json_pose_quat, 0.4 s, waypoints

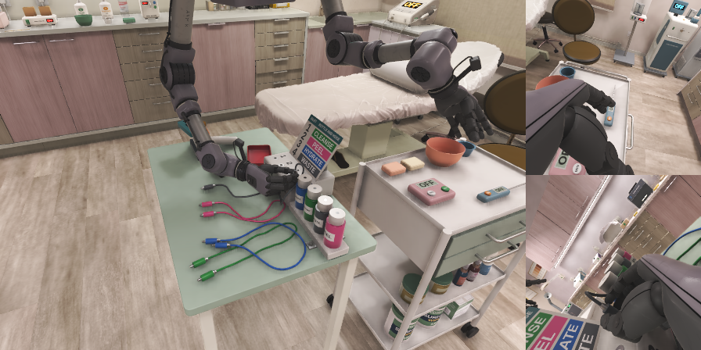R 377 -136 95, 48 88 0, 88 -48 0, 14, tips 16 33 124, 22 62 125, 5 61 125, -11 41 61, -27 38 56. L 695 177 262, 70 -7 -71, 15 -96 25, 96, tips 15 12 123, 26 -105 124, 5 -106 125, -16 -106 122, -40 -102 103. Base. Camera 947 -662 623, -67 49 -57, 59 81 0
{"right": {"position": [0.377, -0.136, 0.095], "rotation": [0.359, -0.608, -0.362, -0.609], "gripper": 0.014, "thumb": [0.016, 0.033, 0.124], "index": [0.022, 0.062, 0.125], "middle": [0.005, 0.061, 0.125], "ring": [-0.011, 0.041, 0.061], "little": [-0.027, 0.038, 0.056]}, "left": {"position": [0.695, 0.177, 0.262], "rotation": [0.086, 0.917, 0.119, 0.372], "gripper": 0.096, "thumb": [0.015, 0.012, 0.123], "index": [0.026, -0.105, 0.124], "middle": [0.005, -0.106, 0.125], "ring": [-0.016, -0.106, 0.122], "little": [-0.040, -0.102, 0.103]}, "base": [0.000, 0.000, 0.000]}

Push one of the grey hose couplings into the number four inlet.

{"right": {"position": [0.372, -0.144, 0.099], "rotation": [0.358, -0.611, -0.363, -0.606], "gripper": 0.027, "thumb": [0.015, 0.027, 0.124], "index": [0.022, 0.067, 0.125], "middle": [0.005, 0.071, 0.125], "ring": [-0.012, 0.040, 0.066], "little": [-0.027, 0.038, 0.060]}}
